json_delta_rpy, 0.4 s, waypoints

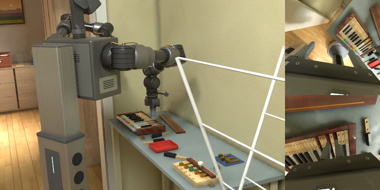R 504 -72 71, 0 0 -100, -50 -87 0, 15. L 521 265 298, 0 0 -100, 0 -100 0, 110. Base. Camera -1131 -1339 677, 75 62 -22, 62 -78 -5

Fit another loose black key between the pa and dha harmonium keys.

{"right": {"position": {"x": -30.4, "y": -70.0, "z": 19.7}, "rotation": {"roll": -0.3, "pitch": -0.1, "yaw": 6.5}, "grip": 0.27}, "left": {"position": {"x": -0.1, "y": -0.2, "z": 0.1}}}
